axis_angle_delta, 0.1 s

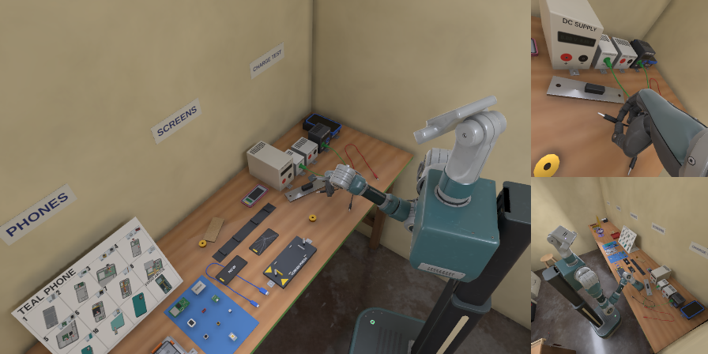R 412 -314 57, 7 3 -100, 35 -94 -1, 0, tips 18 37 106, 19 52 108, 6 44 68, -10 41 61, -21 40 55. Base. Camera 211 694 1226, 29 -63 -72, -93 -35 -7

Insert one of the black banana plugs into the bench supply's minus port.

position: 1.1 0.1 -0.5; rotation: 0.00 0.05 -1.00 14.1; gripper: 0.0; thumb: 0.1 0.5 -0.3; index: 0.1 -0.4 -0.3; middle: 0.0 0.0 0.0; ring: 0.0 0.0 0.0; little: 0.0 0.0 0.0
base: 0.0 0.0 0.0
